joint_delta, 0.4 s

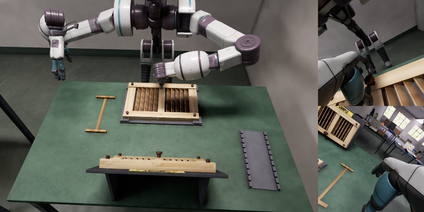R joints 32 69 37 134 77 -101 30, 501 -459 279, 0 0 -100, 100 0 0, 119, tips 21 -14 152, 30 130 154, 6 130 155. L joints 131 37 -112 131 127 -68 -91, 368 51 53, -4 0 -100, 98 18 -4, 15, tips 14 -34 134, 37 -82 136, 9 -56 86. Torso joints 377. Base. Camera 1401 80 1055, -64 -3 -76, -4 100 0

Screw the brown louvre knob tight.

Rt500500500i500500500m500500500 L500500500500500500500485t511495498i490507498m500500500 B500500500
